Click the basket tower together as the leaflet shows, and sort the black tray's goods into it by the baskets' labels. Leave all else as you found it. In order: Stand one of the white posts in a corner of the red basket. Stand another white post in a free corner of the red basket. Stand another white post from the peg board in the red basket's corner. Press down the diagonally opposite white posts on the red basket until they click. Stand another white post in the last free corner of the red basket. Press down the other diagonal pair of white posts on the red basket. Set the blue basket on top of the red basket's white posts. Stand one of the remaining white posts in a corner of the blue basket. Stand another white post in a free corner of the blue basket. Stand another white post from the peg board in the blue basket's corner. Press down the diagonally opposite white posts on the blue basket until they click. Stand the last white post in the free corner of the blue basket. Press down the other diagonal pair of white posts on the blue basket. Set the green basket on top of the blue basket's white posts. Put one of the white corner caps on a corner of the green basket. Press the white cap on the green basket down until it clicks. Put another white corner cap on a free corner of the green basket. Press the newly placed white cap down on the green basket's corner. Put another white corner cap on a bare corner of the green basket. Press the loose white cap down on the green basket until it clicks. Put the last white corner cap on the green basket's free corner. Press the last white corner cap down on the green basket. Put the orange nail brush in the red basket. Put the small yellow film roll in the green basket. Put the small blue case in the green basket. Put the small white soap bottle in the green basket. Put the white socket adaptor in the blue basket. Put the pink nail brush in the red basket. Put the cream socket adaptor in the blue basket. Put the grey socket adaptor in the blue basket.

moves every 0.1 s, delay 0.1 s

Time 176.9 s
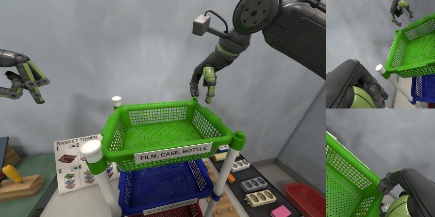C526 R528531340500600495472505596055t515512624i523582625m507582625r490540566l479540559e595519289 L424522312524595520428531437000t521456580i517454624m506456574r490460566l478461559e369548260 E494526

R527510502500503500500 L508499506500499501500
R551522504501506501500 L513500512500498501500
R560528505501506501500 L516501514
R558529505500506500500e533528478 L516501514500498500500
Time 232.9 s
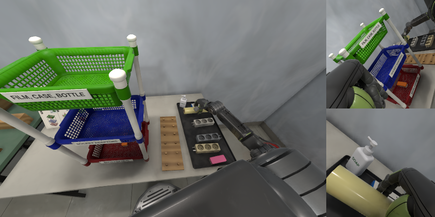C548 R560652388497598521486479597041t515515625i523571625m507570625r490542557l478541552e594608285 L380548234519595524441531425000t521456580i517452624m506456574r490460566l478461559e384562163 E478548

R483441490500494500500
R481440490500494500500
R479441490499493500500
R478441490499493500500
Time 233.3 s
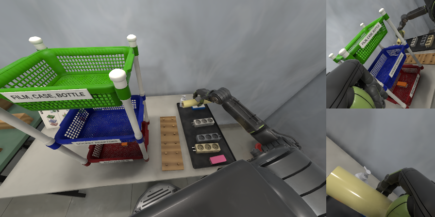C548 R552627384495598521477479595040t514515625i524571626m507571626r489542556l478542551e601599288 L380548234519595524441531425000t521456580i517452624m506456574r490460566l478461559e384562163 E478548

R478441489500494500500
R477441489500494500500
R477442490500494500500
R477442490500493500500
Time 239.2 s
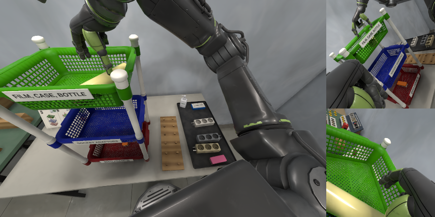C548 R448534330481598509420479556088t515496625i524599625m506599626r490541562l478540555e539532334 L381548235519595524441531425000t521456580i517452624m506456574r490460566l478461559e385562164 E478548

R536480548499508500500r500500502
R540494550500508500500r500500502l501500502
R542508549500507499500r500500502l500500502e532509501
R542518544499507499500e533515501
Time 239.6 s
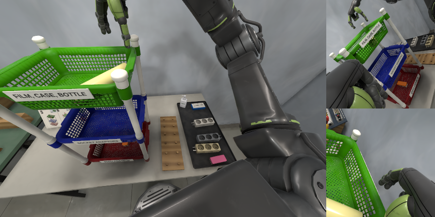C548 R462525350483598510426481565086t515496625i524597625m506598625r490541565l479540558e548530333 L381548235519595524441531425000t521456580i517452624m506456574r490460566l478461559e385562164 E478548

R542528538499508499500e533523501
R541534533500508499500e534526499
R541539529500507499500e536527496
R540543525500507499500e535526493
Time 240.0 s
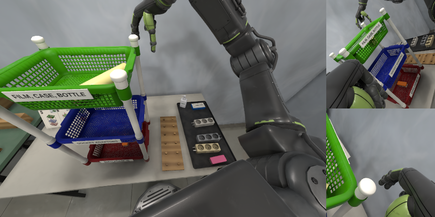C548 R480537368486599510434483573086t515496625i524597625m506598625r490541566l478540559e563539333 L380548234519595524441531425000t521456580i517452624m506456574r490460566l478461559e384562163 E478548

R539546523499507499500e535527490
R539547520499507500500e535527487
R538547519500507500500e534522484
R538549518499507499500
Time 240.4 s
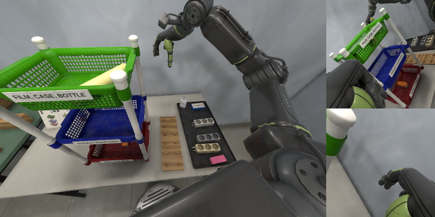C548 R497558378488599510442485580086t515496625i524597625m506598625r490541566l478540559e579551329 L380548234519595524441531425000t521456580i517452624m506456574r490460566l478461559e384562163 E478548

R538548516499507499500
R537549516499507499500
R537550516499507499500
R537550515500507500500
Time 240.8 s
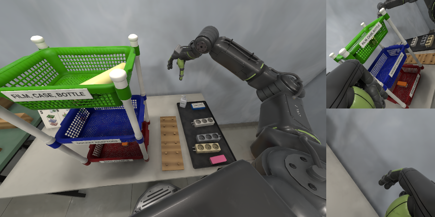C548 R514579386491599510451487586086t515496625i524597625m506598625r490541566l478540559e591559321 L380548234519595525441531425000t521456580i517452624m506456574r490460566l478461559e384562164 E478548

R538549515500507500500
R539549516499507499500
R539548516499507499500
R539548516500507499500
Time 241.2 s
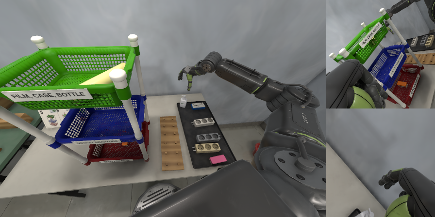C548 R531602393493599510460488591086t515496625i524597625m506598625r490541566l478540559e599564314 L380548234519595525441531425000t521456580i517452624m506456574r490460566l478461559e384562164 E478548

R539548516500507499500e506505492
R539547516499507499500
R539547516499507500500
R539548516499507500500
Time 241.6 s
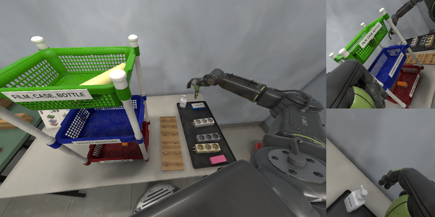C548 R549623400496599509470490595086t515496625i524597625m506598625r490541566l478540559e601568311 L380548234519595524441531425000t521456580i517452624m506456574r490460566l478461559e384562163 E478548

R538548516500507499500
R535548514500507499500
R527545511500507499500
R518538508500506499500
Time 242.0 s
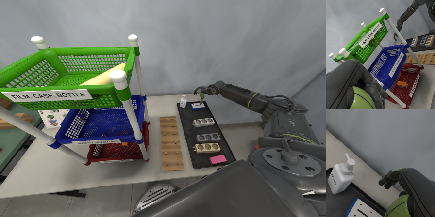C548 R565645407497600509480491598086t515496625i524597625m506598625r490541566l478540559e597575312 L380548234519595525441531425000t521456580i517452624m506456574r490460566l478461559e384562163 E478548

R509522504
hold
R500499500500501500500
hold
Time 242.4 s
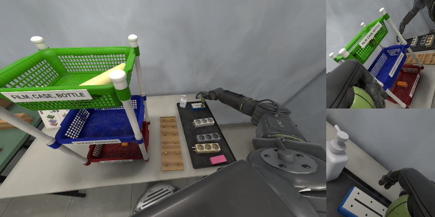C548 R571656409498600509485491598086t515496625i524597625m506598625r490541566l478540559e593580314 L380548234519595524441531425000t521456580i517452624m506456574r490460566l478461559e384562163 E478548

hold
hold
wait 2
R499498500
hold
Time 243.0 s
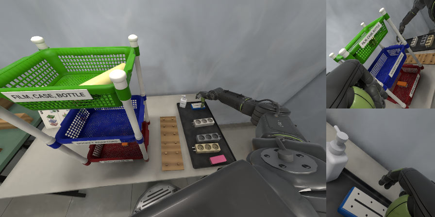C548 R570656409498600508486492599086t515496625i524597625m506598625r490541566l478540559e593580314 L380548234519595524441531425000t521456580i517452624m506456574r490460566l478461559e384562163 E478548

hold
hold
R501515500t500504500i500493500m500495500
R501529500500501500500
R500529500t500504500i500493500m500495500
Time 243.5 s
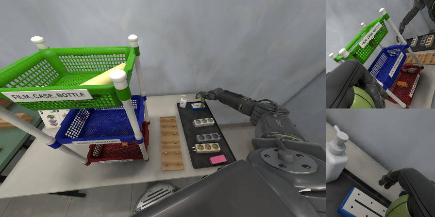C548 R571658409499600508486491599084t515497625i524595625m506597625r490541566l478540559e592582315 L380548234519595524441531425000t521456580i517452624m506456574r490460566l478461559e384562163 E478548

R500520500t500504500i500494500m500495500
R501510500t500504500i500493500m500495500
R501502500t500504500i500494500m500495500
Rt500504500i500494500m500495500
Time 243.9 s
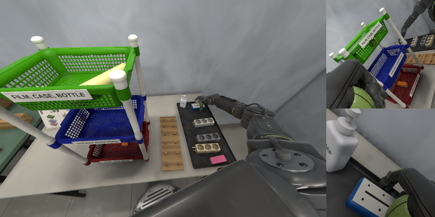C548 R571668409499600508487492599070t515503625i524586625m506590625r490541566l478540559e586587315 L380548234519595524441531425000t521456580i517452624m506456574r490460566l478461559e384562163 E478548

Rt500504500i500494500m500495500
Rt500504500m500495500
Rt500504500i500495500m500495500
Rt500499500i500500501m500495500
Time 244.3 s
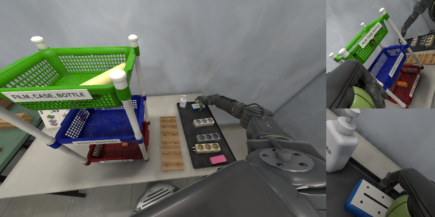C548 R571668409499600508487492599059t515507625i524579625m506584625r490541566l478540559e586587316 L380548234519595524441531425000t521456580i517452624m506456574r490460566l478461559e384562163 E478548

Ri500501500m500495500
Rm500495500
Rm500495500
R500498499t500504500i500498500m500499500
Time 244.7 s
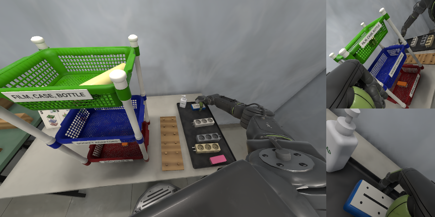C548 R571668409499600508487492599058t515506625i524579625m506578625r490541566l478540559e586587316 L380548234519595524441531425000t521456580i517452624m506456574r490460566l478461559e384562163 E478548

R500492499t500512500i500494500m500497499r500500498l501500499
R500483500t501519499i499492499m500494498r500500497l501500497e509487501
R500469500t501518499i499492499m500492498e516480498
R500456499t501518498i499491499m500490498r500500497
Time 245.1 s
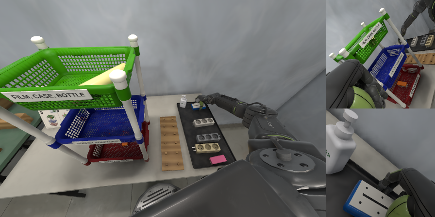C548 R570665409499600508487491599054t515508625i524577625m506577625r490541564l479540558e588584315 L380548234519595524441531425000t521456580i517452624m506456574r490460566l478461559e384562163 E478548

R499445498r500500497l501501498
R498437497500499500500l501501498
R497434496500498500500r500500497l500500498
R496434496500497500500l500500498
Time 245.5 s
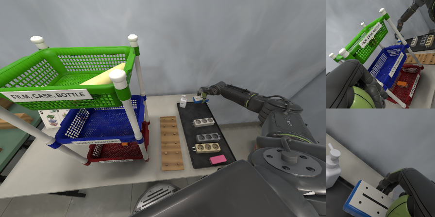C548 R570642409499600509486491599053t515509624i524577625m507577625r490541561l479540555e598573312 L380548234519595524441531425000t521456580i517452624m506456574r490460566l478461559e384562163 E478548

R494433496500494500500
R493433495500490500500r500501497l500501498
R491434494500489500500
R490435493500489500500e501483502
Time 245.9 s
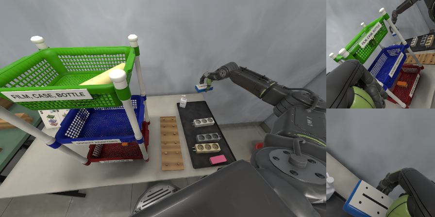C548 R567613407498600509477491597053t515509624i524577625m507577625r490541559l479541553e603564310 L380548234519595524441531425000t521456580i517452624m506456574r490460566l478461559e384562163 E478548

R488435492500489500500e498483505
R486435491500489500500r500501499l500501499e495485507
R483437490499489500500
R482437489499489500500
